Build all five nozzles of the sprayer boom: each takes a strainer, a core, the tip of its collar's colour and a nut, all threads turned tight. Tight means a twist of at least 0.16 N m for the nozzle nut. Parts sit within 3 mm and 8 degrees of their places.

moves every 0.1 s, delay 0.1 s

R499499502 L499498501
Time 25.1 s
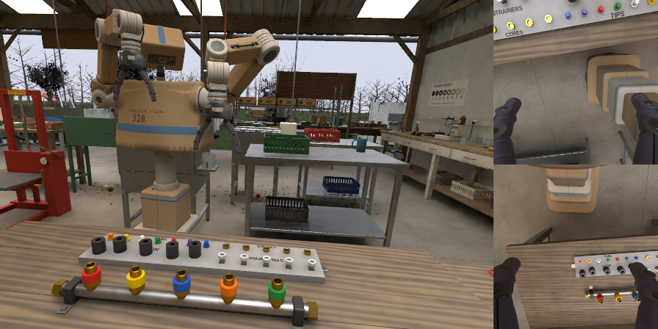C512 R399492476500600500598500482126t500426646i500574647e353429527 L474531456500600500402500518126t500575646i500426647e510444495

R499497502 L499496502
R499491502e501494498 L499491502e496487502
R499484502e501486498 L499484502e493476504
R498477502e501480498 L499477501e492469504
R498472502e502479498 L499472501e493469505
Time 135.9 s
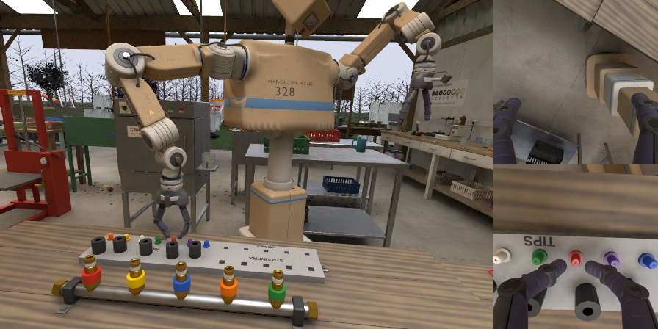C512 R447593420500600500600500493020t500481646i500518646e418475424 L648500478500600500411500455126t500575646i500426647e646406531

R500506501
R500504501
hold
hold
R500499501t500505500i500496500
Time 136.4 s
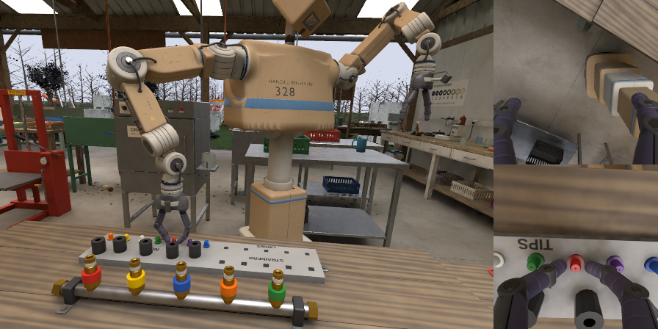C512 R447596420500600500600500493020t500481646i500518646e419477423 L648500478500600500411500455126t500575646i500426647e646406531

hold
Rt500505500
Rt500505500i500496500
Rt500505500i500496500
Rt500501500i500501500
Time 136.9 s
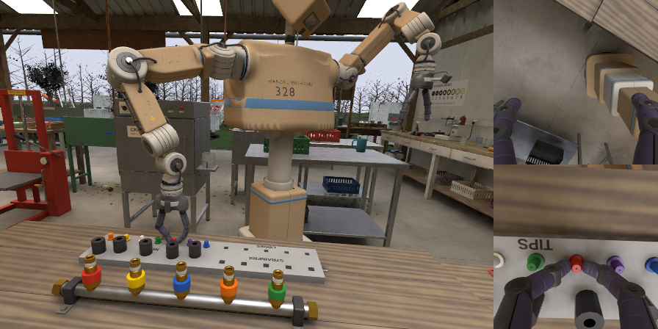C512 R447596420500600500600500493010t500488647i500514647e419477423 L648500478500600500411500455126t500575646i500426647e646406531

Rt500503498i500496498
Rt500505497i500492497
R500498501
R500493501
R499488500
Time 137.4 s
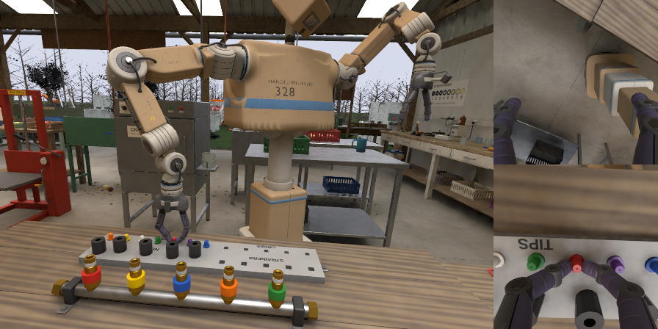C512 R447596420500600500600500493009t500488646i500514646e419477423 L648500478500600500411500455126t500575646i500426647e646406531

R495481493
R491476483
R486473473
R481473464500500501500
R479474460
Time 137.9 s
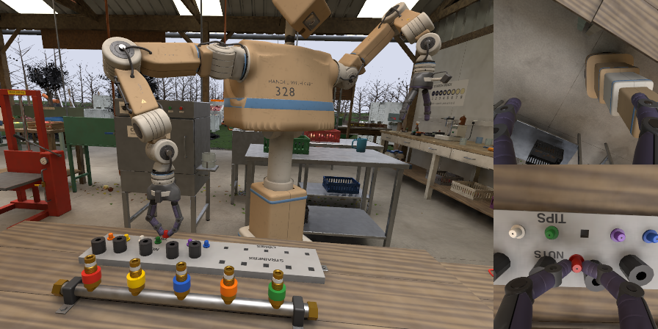C512 R442585411500600500600500493009t500488646i500513646e414471427 L648500478500600500411500455126t500575646i500426647e646406531

R478476458
R478479457
R477480456
R477482456
R478484457
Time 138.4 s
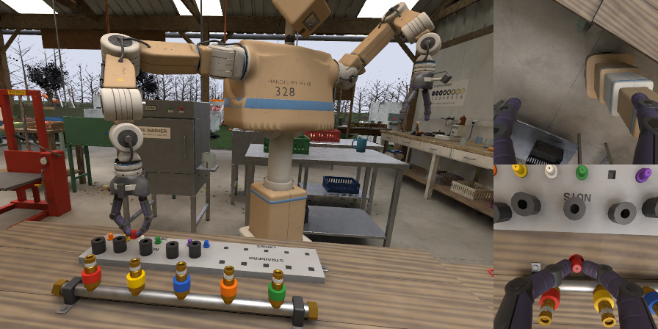C512 R430574388500600500600500493009t500488646i500513646e414468427 L648500478500600500411500455126t500575646i500426647e646406531

R478486458
R479489459
R484495468
R488500479
R493502490
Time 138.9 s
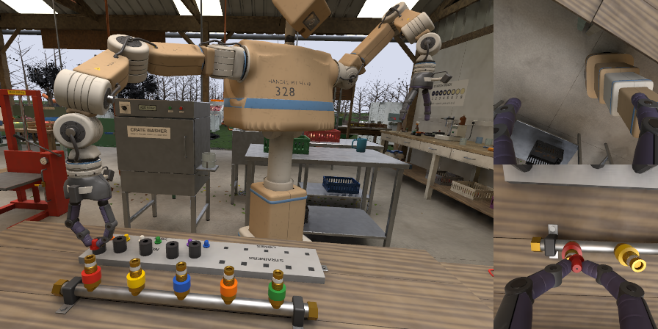C512 R419570368501600501600500494009t500488646i500513646e424471416 L648500478500600500411500455126t500575646i500426647e646406531

hold
hold
hold
hold
hold
R501498502
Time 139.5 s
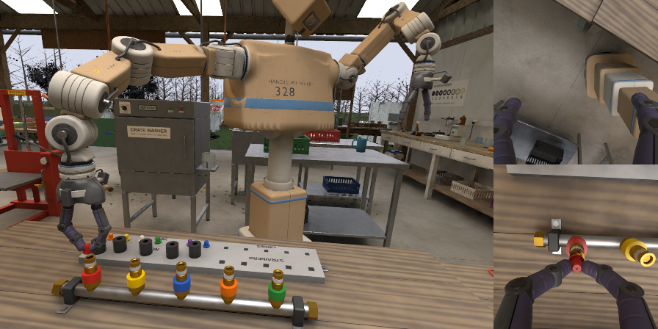C512 R418571367500600500600500493009t500488646i500513646e428472413 L648500478500600500411500455126t500575646i500426647e646406531

hold
hold
hold
R500501502
R500503502
R501504501
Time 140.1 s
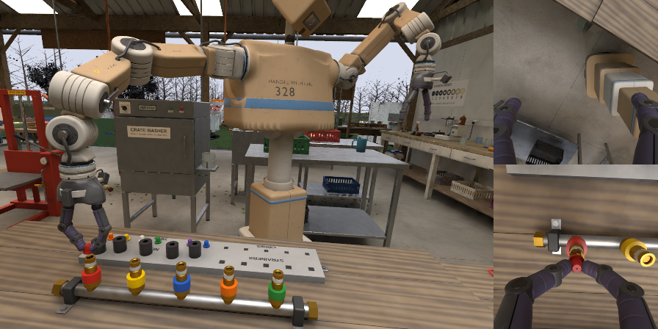C512 R418571367500600500600500493009t500488646i500513646e428473413 L648500478500600500411500455126t500575646i500426647e646406531

R501503501
R501502502
R500501502t500503499i500494498
Rt500501500i500498500
Rt500499500i500501500
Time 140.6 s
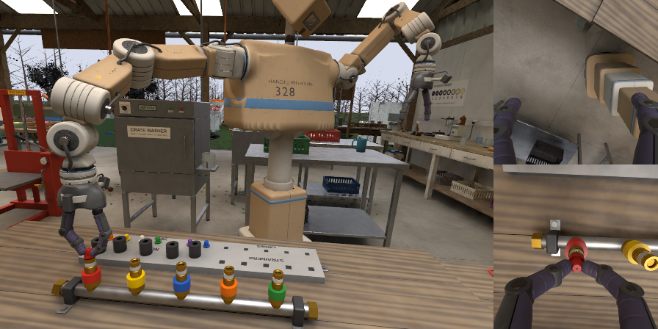C512 R418573367500600500600500493009t500488646i500514646e429474412 L648500478500600500411500455126t500575646i500426647e646406531

Rt500497500i500503500
Rt500496500i500504500
Ri500503500
Rt500497500
Rt500498500
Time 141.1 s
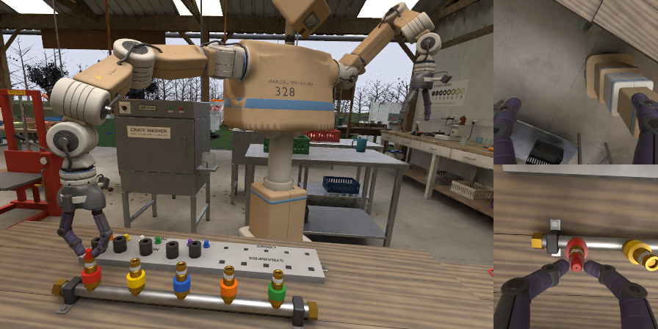C512 R418573367500600500600500493017t500483646i500518646e429474413 L648500478500600500411500455126t500575646i500426647e646406531

Rt500498500
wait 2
R499495510
R498493520
R495496534
R494501543
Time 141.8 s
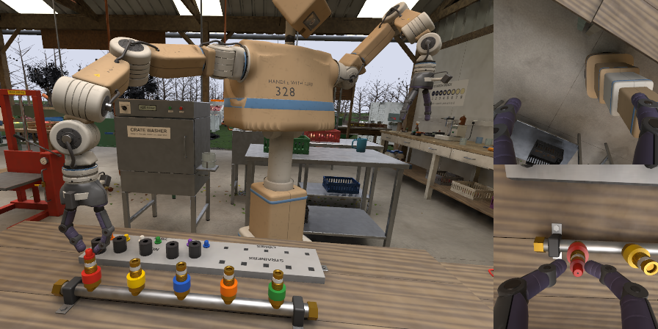C512 R418572370499600500600501493020t500481646i500518646e424472416 L648500478500600500411500455126t500575646i500426647e646406531

R492506549
R493510550
R493513551
R493514551
R493514549
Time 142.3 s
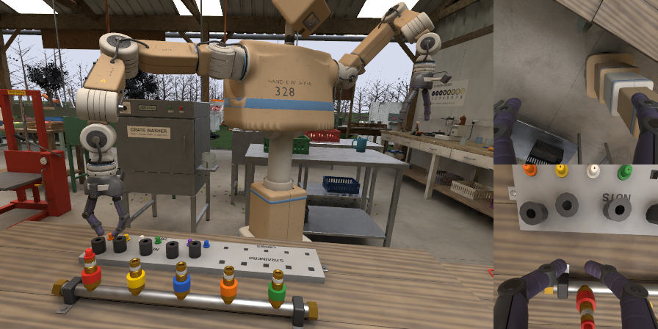C512 R414578397499600500600501493020t500481646i500518646e409465434 L648500478500600500411500455126t500575646i500426647e646406531

R492516549
R492517545e494499512 Le500500498
R493518542e497501506
R496516530e500503496
R497514522
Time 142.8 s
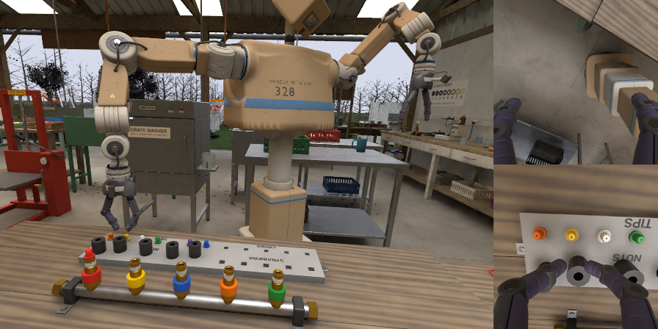C512 R411586418499600500600501493020t500481646i500518646e407464439 L648500478500600500411500455126t500575646i500426647e646406530

R499508511
hold
hold
hold
R500500499
